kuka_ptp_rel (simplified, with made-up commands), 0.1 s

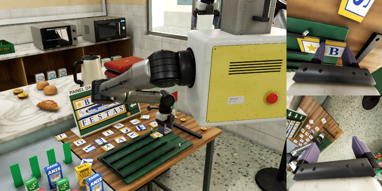R joints 113 23 -80 93 101 -104 72, 507 -60 544, 21 0 -98, 0 -100 0, 94. L joints 57 41 -95 113 56 -76 112, 389 156 29, 0 0 -100, 57 -82 0, 49. Torso joints 424. Base. Camera -724 388 697, 92 -10 -39, -12 -99 -2

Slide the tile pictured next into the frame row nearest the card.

L: PTP_REL {A1 -0.20, A2 0.08, A3 -0.07, A4 -0.16, A5 -0.15, A6 0.23, A7 -0.15}
L: GRIP(62.6)
